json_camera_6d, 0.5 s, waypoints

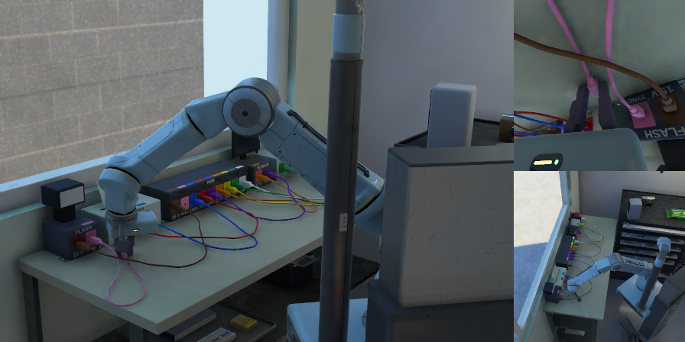R -304 180 1568, -12 85 51, -91 11 -41, 16. Base. Camera 651, 1 -96 -29
{"arm": {"position": [-0.304, 0.180, 1.568], "rotation": [0.404, 0.511, -0.759, -0.907, 0.112, -0.407], "gripper": 0.016}, "base": [0.000, 0.000, 0.000]}

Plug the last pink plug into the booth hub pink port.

{"arm": {"position": [-0.303, 0.169, 1.563], "rotation": [0.419, 0.508, -0.752, -0.899, 0.116, -0.422], "gripper": 0.000}, "base": [0.000, 0.000, 0.000]}
